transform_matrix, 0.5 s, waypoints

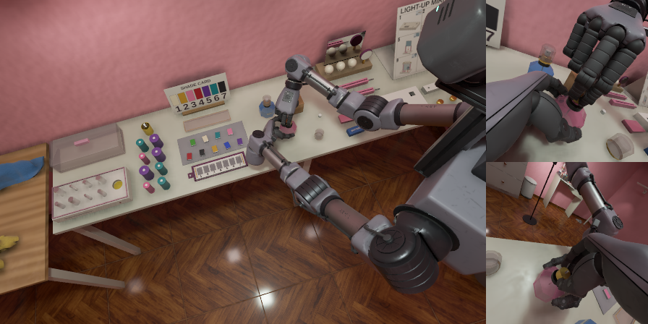R 571 -101 92, -3 10 -99, -34 93 11, 21, tips 16 28 124, 22 65 126, 5 64 125, -11 40 66, -27 38 59. L 571 -100 37, -41 -78 -47, -89 46 0, 61, tips 15 -8 124, 24 -85 125, 5 -84 125, -12 -42 56, -28 -39 51. Base. Camera 164 462 1148, 36 -26 -90, -72 -69 -9
right matrix: -0.939 -0.343 -0.034 0.571 -0.344 0.933 0.102 -0.101 -0.004 0.108 -0.994 0.092; gripper: 0.021; thumb: 0.016 0.028 0.124; index: 0.022 0.065 0.126; middle: 0.005 0.064 0.125; ring: -0.011 0.040 0.066; little: -0.027 0.038 0.059
left matrix: -0.213 -0.889 -0.405 0.571 -0.421 0.458 -0.783 -0.100 0.882 0.004 -0.472 0.037; gripper: 0.061; thumb: 0.015 -0.008 0.124; index: 0.024 -0.085 0.125; middle: 0.005 -0.084 0.125; ring: -0.012 -0.042 0.056; little: -0.028 -0.039 0.051
base: 0.000 0.000 0.000

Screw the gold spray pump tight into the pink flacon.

right matrix: -0.936 0.351 0.038 0.569 0.353 0.931 0.095 -0.100 -0.002 0.103 -0.995 0.091; gripper: 0.003; thumb: 0.016 0.043 0.120; index: 0.021 0.054 0.123; middle: 0.005 0.058 0.122; ring: -0.011 0.040 0.061; little: -0.027 0.038 0.056
left matrix: -0.212 -0.889 -0.407 0.570 -0.420 0.459 -0.783 -0.100 0.882 0.005 -0.470 0.037; gripper: 0.046; thumb: 0.016 -0.031 0.121; index: 0.023 -0.074 0.125; middle: 0.005 -0.072 0.123; little: -0.027 -0.039 0.052
